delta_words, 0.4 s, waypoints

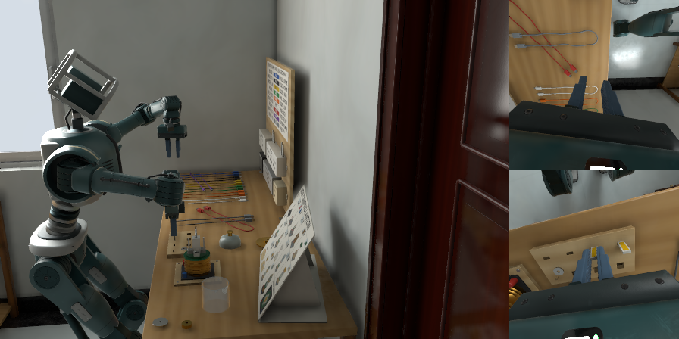R -309 757 1740, 0 100 0, -12 0 99, 12. L -335 524 1988, 0 100 0, -99 0 14, 27. Base. Camera 805, 0 29 96, 100 1 0

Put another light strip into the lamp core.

R up 15 near 1 close 5 B500500500
